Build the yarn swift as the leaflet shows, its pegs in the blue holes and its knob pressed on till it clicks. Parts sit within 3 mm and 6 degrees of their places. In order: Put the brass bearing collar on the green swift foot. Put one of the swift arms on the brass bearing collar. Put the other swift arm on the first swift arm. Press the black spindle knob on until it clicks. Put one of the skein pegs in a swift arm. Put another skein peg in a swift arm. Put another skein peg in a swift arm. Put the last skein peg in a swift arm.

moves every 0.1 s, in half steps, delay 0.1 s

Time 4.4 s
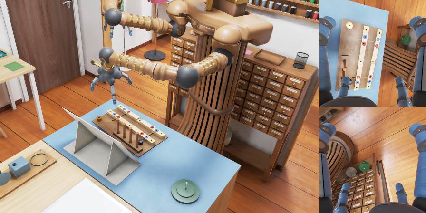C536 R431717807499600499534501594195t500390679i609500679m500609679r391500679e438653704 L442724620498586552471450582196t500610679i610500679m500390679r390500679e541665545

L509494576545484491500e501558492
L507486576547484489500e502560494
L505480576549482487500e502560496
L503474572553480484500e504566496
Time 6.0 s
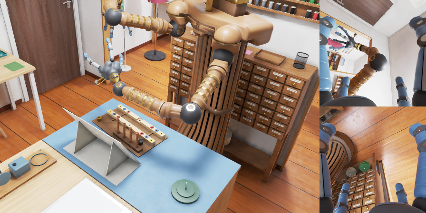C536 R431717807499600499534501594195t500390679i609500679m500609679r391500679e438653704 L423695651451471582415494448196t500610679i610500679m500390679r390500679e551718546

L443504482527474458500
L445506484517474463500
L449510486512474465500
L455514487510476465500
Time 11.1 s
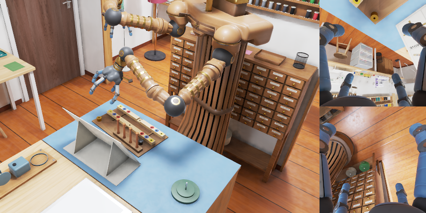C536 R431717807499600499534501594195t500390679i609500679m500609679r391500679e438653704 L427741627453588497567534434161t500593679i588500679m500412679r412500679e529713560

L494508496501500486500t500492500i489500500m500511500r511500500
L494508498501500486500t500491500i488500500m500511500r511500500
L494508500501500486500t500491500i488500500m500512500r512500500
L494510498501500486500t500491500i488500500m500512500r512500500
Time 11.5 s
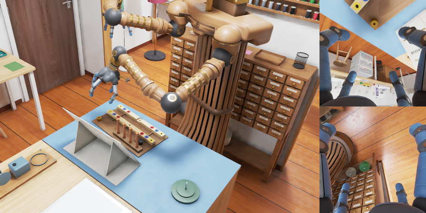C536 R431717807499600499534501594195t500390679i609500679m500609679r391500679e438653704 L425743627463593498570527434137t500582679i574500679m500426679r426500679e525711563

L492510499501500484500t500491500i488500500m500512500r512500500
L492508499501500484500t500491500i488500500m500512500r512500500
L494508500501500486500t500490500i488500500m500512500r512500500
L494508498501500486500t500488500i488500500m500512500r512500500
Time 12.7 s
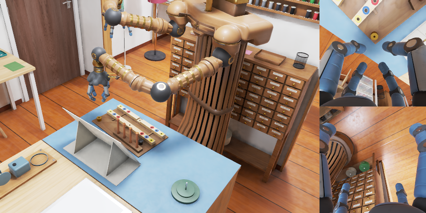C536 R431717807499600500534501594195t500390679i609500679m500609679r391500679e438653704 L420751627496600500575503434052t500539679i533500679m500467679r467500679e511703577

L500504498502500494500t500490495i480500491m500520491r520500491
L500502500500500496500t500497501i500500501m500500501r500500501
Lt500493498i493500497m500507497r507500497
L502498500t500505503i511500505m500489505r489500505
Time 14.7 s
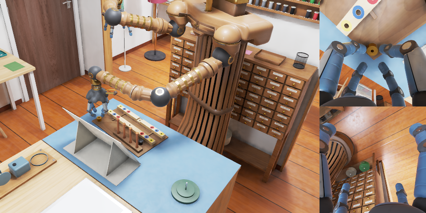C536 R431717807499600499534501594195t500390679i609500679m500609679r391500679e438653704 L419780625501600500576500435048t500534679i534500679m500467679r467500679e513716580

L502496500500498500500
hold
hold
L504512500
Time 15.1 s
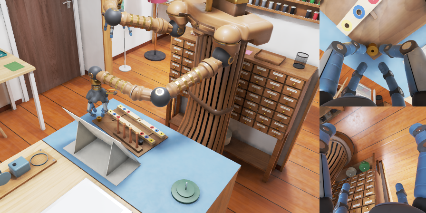C536 R431717807499600499534501594195t500390679i609500679m500609679r391500679e438653704 L419779625501600500576500435048t500534679i534500679m500467679r467500679e513716581

L504526500500502502500
L502534500
L502532500
L502530500
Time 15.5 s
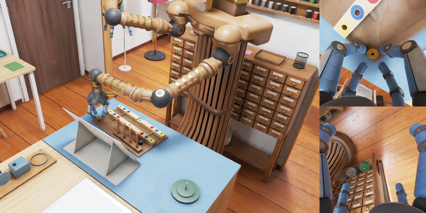C536 R431717807499600499534501594195t500390679i609500679m500609679r391500679e438653704 L419785625500600500576500435048t500534679i534500679m500467679r467500679e514719582

L504526500
L504516500
L502508498
L502502498
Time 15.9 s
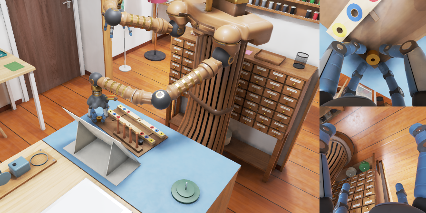C536 R431717807499600499534501594195t500390679i609500679m500609679r391500679e438653704 L419790625500600500576500435048t500534679i534500679m500467679r467500679e515721582

hold
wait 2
Lt500495500i496500500m500505500r504500500
hold
Lt500495500i495500500r505500500
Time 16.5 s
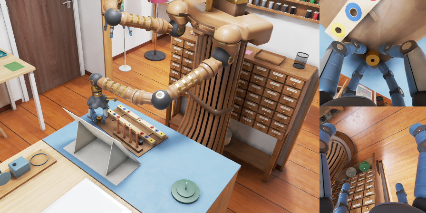C536 R431717807499600499534501594195t500390679i609500679m500609679r391500679e438653704 L419791625500600500576500435043t500531679i532500679m500469679r468500679e515721582

Lt500495500i495500500m500505500r505500500
Lt500495500i495500500m500505500r505500500
Lt500495500i495500500m500505500r505500500
Lt500495500i495500500m500505500r505500500
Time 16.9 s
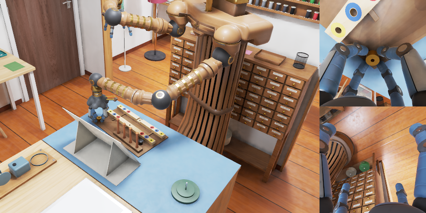C536 R431717807499600499534501594195t500390679i609500679m500609679r391500679e438653704 L419791625500600500576500435031t500525679i526500679m500474679r474500679e515721582

Lt500499500i495500500m500501500r505500500
Lt500496498i495500498m500505498r505500498
Lt500488493i485500491m500517491r515500491
Lt500481489i475500484m500526484r525500484
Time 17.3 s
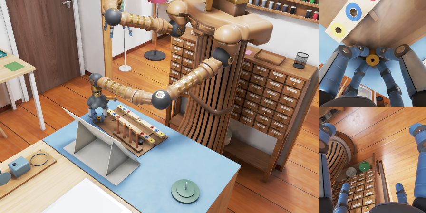C536 R431717807499600499534501594195t500390679i609500679m500609679r391500679e438653704 L419791625500600500576500435028t500523679i524500679m500476679r477500679e515721582

Lt500480488i472500482m500529482r528500482
Li473500484
Lt500481489r527500484
hold
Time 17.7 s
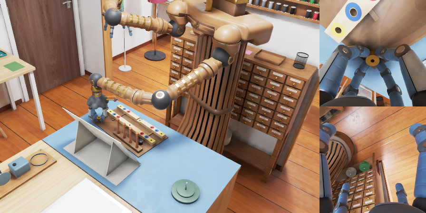C536 R431717807499600499534501594195t500390679i609500679m500609679r391500679e438653704 L419791625500600500576500435026t500522678i523500678m500477678r477500678e515721582

Lr527499484
hold
L504486500
L504464500
L506442496498498502500e493472490
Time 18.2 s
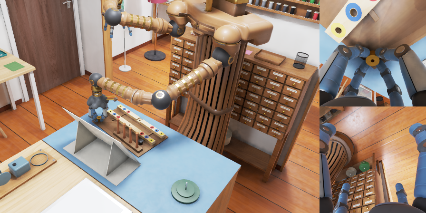C536 R431717807499600499534501594195t500390679i609500679m500609679r391500679e438653704 L419789625500600500576500435026t500522678i523500678m499477678r477500678e515720582

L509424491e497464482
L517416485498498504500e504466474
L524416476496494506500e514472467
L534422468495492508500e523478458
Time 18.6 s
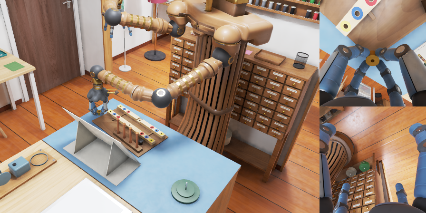C536 R431717807499600499534501594195t500390679i609500679m500609679r391500679e438653704 L421773622497600498577501436026t500522678i523500678m499477678r477500678e517713575

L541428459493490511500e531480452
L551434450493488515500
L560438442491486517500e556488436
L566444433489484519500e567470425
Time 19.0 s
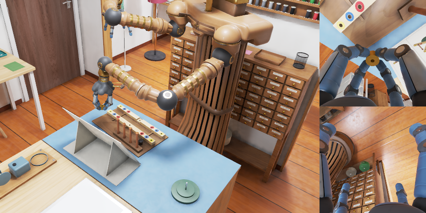C536 R431717807499600499534501594195t500390679i609500679m500609679r391500679e438653704 L430758613486599492582507442007t500514674i513500673m500487673r487500673e527711561

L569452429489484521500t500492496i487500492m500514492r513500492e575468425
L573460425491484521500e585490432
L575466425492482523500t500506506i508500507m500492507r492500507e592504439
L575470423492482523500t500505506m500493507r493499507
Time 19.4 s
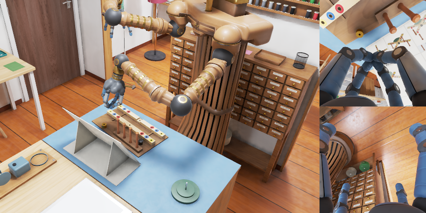C536 R431717807499600499534501594195t500390679i609500679m500609679r391500679e438653704 L444748597472594482586517452002t500512674i510501672m500490672r490501672e546707545

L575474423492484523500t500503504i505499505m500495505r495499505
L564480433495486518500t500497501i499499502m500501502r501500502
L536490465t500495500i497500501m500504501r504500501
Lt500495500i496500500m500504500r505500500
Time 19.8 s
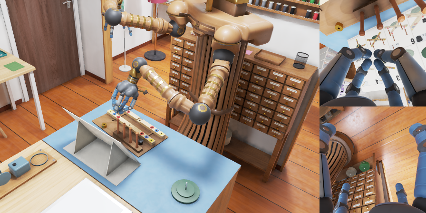C536 R431717807499600499534501594195t500390679i609500679m500609679r391500679e438653704 L457742581459588474587529461010t500514679i516500679m500485679r484500679e564711537

Lt500495500i495500500m500505500r506500500
L500500502500500500500t500503500i501500500m500498500r499500500
L491502511504498496500t500509500i507500500m500492500r493500499
L476508524509496489500t500514500i513500499m500487499r487500499
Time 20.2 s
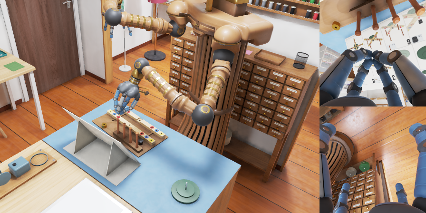C536 R431717807499600499534501594195t500390679i609500679m500609679r391500679e438653704 L457743581460588475588529461007t500513679i514500679m500487679r487500680e562711538

L459514539513494485500t500517500i517500500m500483500r483500500e430486527
L445520550517494481500t500514499i515500500m500485500r484500500e416458530
L436524557518492475500e403462543
L430526561520492473500t500504500r495500500e398482559
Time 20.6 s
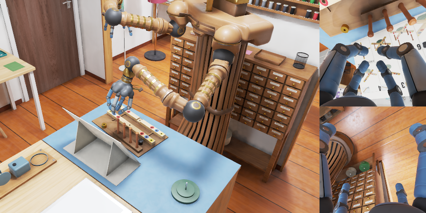C536 R431717807499600500534501594195t500390679i609500679m500609679r391500679e438653704 L447747591473595483593520468043t500532679i531500679m500470679r470500679e545705545

L432532563520492475500
L438538556518492477500
L453546543515494481500
L466552532509494487500
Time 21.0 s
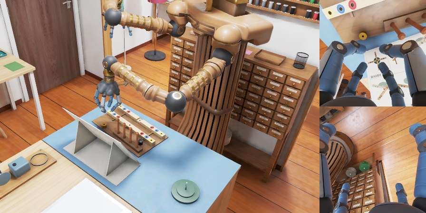C536 R431717807499600500534501594195t500390679i609500679m500609679r391500679e438653704 L433755604495600496597504476048t500534679i534500679m500467679r467500679e526706560

L479558519506496494500
L491562509504498498500e489526521
L498566502e501528510
L502564500e505530508
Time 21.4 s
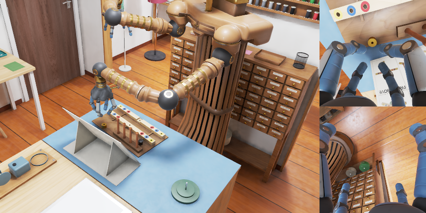C536 R431717807499600499534501594195t500390679i609500679m500609679r391500679e438653704 L429768608501600500598499478048t500534679i534500679m500467679r467500679e523711566

L502552500
L504538500
L504522500
hold
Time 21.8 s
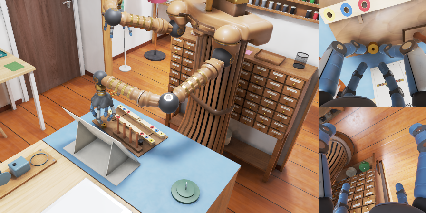C536 R431717807499600499534501594195t500390679i609500679m500609679r391500679e438653704 L429779609500600500598500478048t500534679i534500679m500467679r467500679e524716566

hold
hold
L504512500
L504524500
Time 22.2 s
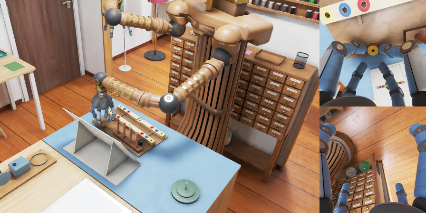C536 R431717807499600499534501594195t500390679i609500679m500609679r391500679e438653704 L429781609500600500598500478048t500534679i534500679m500467679r467500679e524717567

L504532500500502500500
L502532500
L502530500
L504524500
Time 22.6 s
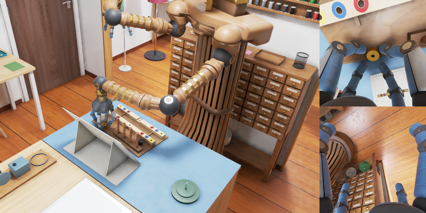C536 R431717807499600499534501594195t500390679i609500679m500609679r391500679e438653704 L429788609500600500597500477048t500534679i534500679m500467679r467500679e525720568

L504516500
L502508500
L502502500
hold
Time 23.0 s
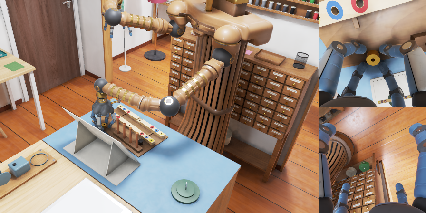C536 R431717807499600499534501594195t500390679i609500679m500609679r391500679e438653704 L429791609500600500597500477048t500534679i534500679m500467679r467500679e525722568

hold
Lt500495500i495500500m500505500r505500500
hold
Lt500495500i495500500m500505500r505500500
Lt500495500i495500500m500505500r505500500
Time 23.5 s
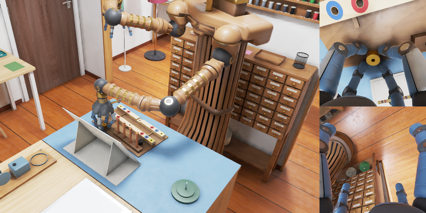C536 R431717807499600499534501594195t500390679i609500679m500609679r391500679e438653704 L429791609500600500597500477039t500529679i529500679m500471679r471500679e525722568

Lt500495500i495500500m500505500r505500500
Lt500495500i495500500m500505500r505500500
Lt500495500i495500500m500505500r505500500
Lt500500499i495500500m500505500r501500500
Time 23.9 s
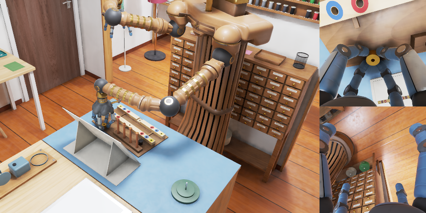C536 R431717807499600499534501594195t500390679i609500679m500609679r391500679e438653704 L429790609500600500597500478029t500524680i524500679m500476679r475500679e525722568

Lt500498499i498500499m500502499r503500499
Lt500490495i488500493m500512493r513500493
Lt500484492i480500488m500520488r522500488
Lt500485492m500521488r522500488
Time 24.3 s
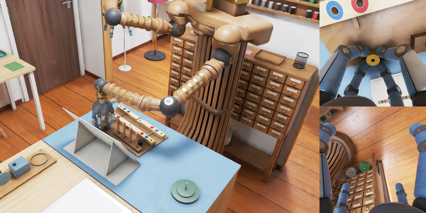C536 R431717807499600499534501594195t500390679i609500679m500609679r391500679e438653704 L429791609500600500597500477026t500523679i522499678m499478678r477500679e525722568

Lm501520489
Li482502490
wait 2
L504476500e494484498
L504450498e493472492
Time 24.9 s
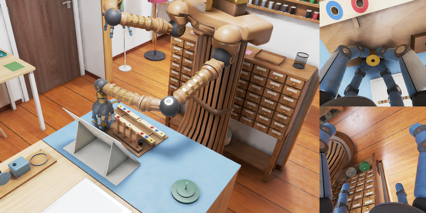C536 R431717807499600499534501594195t500390679i609500679m500609679r391500679e438653704 L429789609500600500597500477025t500522678i522499678m499478678r477500679e525720568

L508428493498498502500t500486492i480502489m501521488r522499487e497468486
L513418491498498504500t500485492i479502488m501522487r523499487e501468482
L519414483496498506500t500483490i476502486m501525485r526499484e508466475
L526416476494496506500t500481489i474502484m501527483r528499482e516468471
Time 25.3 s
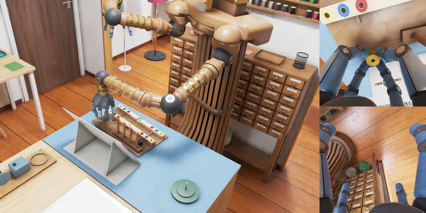C536 R431717807499600499534501594195t500390679i609500679m500609679r391500679e438653704 L431772606497600498598503479025t500522678i522499678m499478678r477500678e527713563

L534420470495496508500e526470464
L540424463493496511500r528499483
L547424453491492515500
L556426446489490517500e556458444
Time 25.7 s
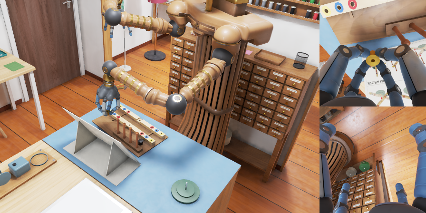C536 R431717807499600499534501594195t500390679i609500679m500609679r391500679e438653704 L438756598488599492598511483024t500522678i522499678m499478678r478500678e536708553

L562430440487492519500e570438435
L566436435487492519500e578452440
L569442433487490521500e587478448
L571446431488490523500e593488453
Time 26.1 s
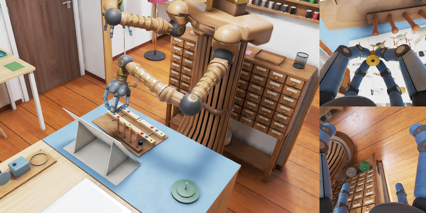C536 R431717807499600499534501594195t500390679i609500679m500609679r391500679e438653704 L451742584473594481596525487024t500522678i522499678m499478678r478500678e554699539

L571452431487490521500
L573454429489490521500
L573460427491490519500
L575464425493490517500e607504477
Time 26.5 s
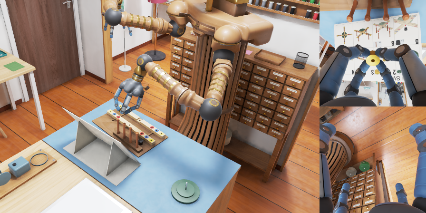C536 R431717807499600499534501594195t500390679i609500679m500609679r391500679e438653704 L466731568459587471591540492024t500522678i522499678m499478678r478500678e577699531

L575468425497490512500e605500483
L575470425499490510500i474503485m502527484r528498483e607506488
L575476425501490508500e602512497
L577482422504490504500e596514503
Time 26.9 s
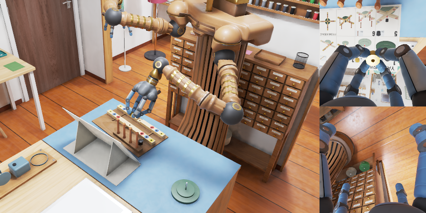C536 R431717807499600499534501594195t500390679i609500679m500609679r391500679e438653704 L482725551454582467588548498024t500522678i522500678m500478678r478500678e601701528

L577486420508490499500e587510508
L575490421510488495500e577506509
L575496421513488491500e567500509
L575500421515490487500e559494508
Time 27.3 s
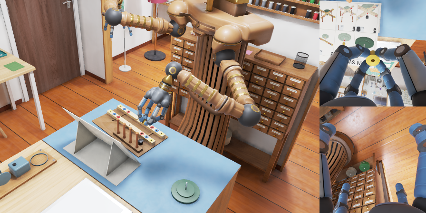C536 R431717806499600499534501594195t500390679i609500679m500609679r391500679e438653704 L499724533459586470589545509024t500522678i522500678m500478678r478500678e620702530

L575504421517490483500e544486505
L573508421519488481500e534486504
L571512421519488479500e522472500
L571516423520488477500e528444498
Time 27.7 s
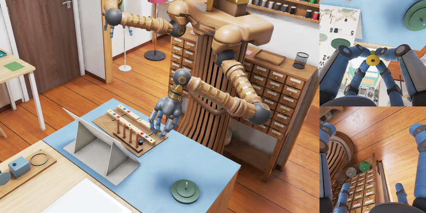C536 R431717806499600500534501594195t500390679i609500679m500609679r391500679e438653704 L515726516474594480593530521024t500522678i522500678m500478678r478500678e630699531

L573520423520488475500e520442497
L571524425518488477500e512446497
L560534436515490479500e502448496
L550538446511492481500e496468496
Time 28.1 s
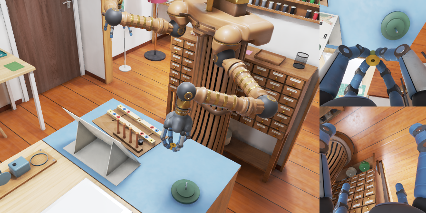C536 R431717806499600500534501594195t500390679i609500679m500609679r391500679e438653704 L530733499492599493594510532024t500522678i522500678m500478678r478500678e634687531

L541546459509492485500e490498497
L532552468507494489500
L521558479503496492500i474503484
L511564489
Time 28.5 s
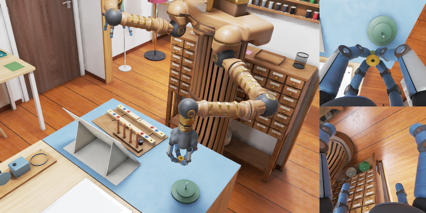C536 R431717806499600500534501594195t500390679i609500679m500609679r391500679e438653704 L537745492501600499593500536024t500522678i522500678m500478678r478500678e633689531

L506568500500500498500
L502566502e494530502
L500566504
L500562504
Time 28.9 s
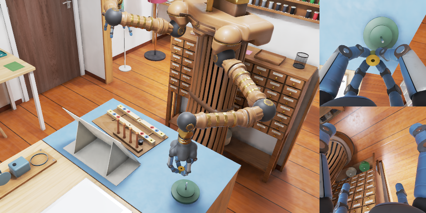C536 R431717806499600500534501594195t500390679i609500679m500609679r391500679e438653704 L538760491502600500593498536024t500522678i522500678m500478678r478500678e633697531

L500552504
L502536502
L502518502
hold
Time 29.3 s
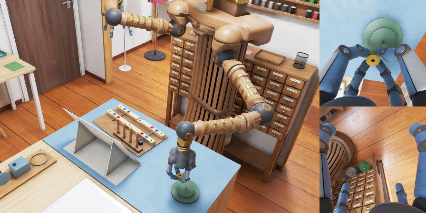C536 R431717806499600500534501594195t500390679i609500679m500609679r391500679e438653704 L538770491502600500593499536024t500522678i522500678m500478678r478500678e633702532

L500496504
hold
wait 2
L498496504
hold
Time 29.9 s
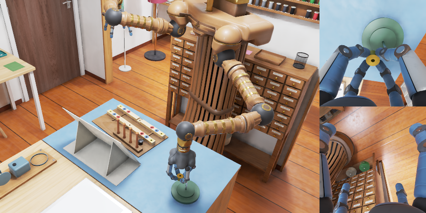C536 R431717806499600500534501594195t500390679i609500679m500609679r391500679e438653704 L538770491502600499593499536024t500522678i522500678m500478678r478500678e633703533

L498496504
hold
hold
hold
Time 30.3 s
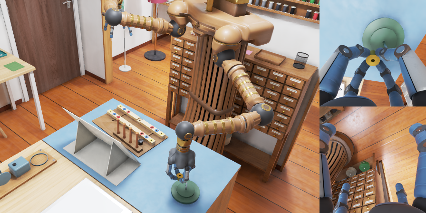C536 R431717806499600500534501594195t500390679i609500679m500609679r391500679e438653704 L537770491502600499593499536024t500522678i522500678m500478678r478500678e633703532

L510490501
L520486499
L532488496e520490505
L540496495
L536502497
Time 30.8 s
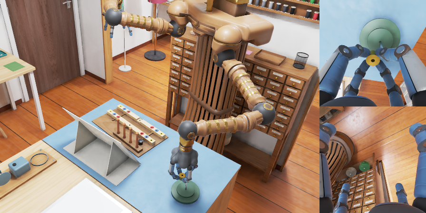C536 R431717806499600500534501594195t500390679i609500679m500609679r391500679e438653704 L544768490501600499593499536024t500522678i522500678m500478678r478500678e638701534

L524506498
L512504501
L504500502
hold
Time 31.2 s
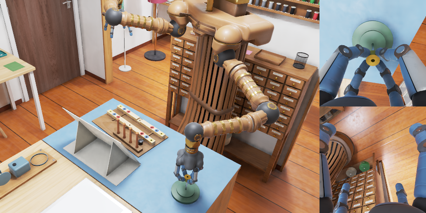C536 R431717806499600500534501594195t500390679i609500679m500609679r391500679e438653704 L547769490501600499593499536024t500522678i522500678m500478678r478500678e640702535

hold
L502506504
L502514506
L502518506
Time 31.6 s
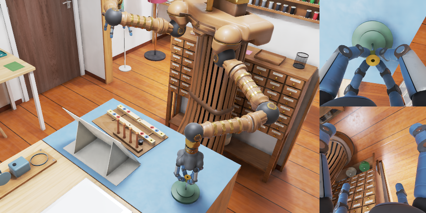C536 R431717806499600500534501594195t500390679i609500679m500609679r391500679e438653704 L547771490502600499593499536024t500522678i522500678m500478678r478500678e640703535

L500516504t499481490i473504484r528499483
L500510502
L500504500
L500502500
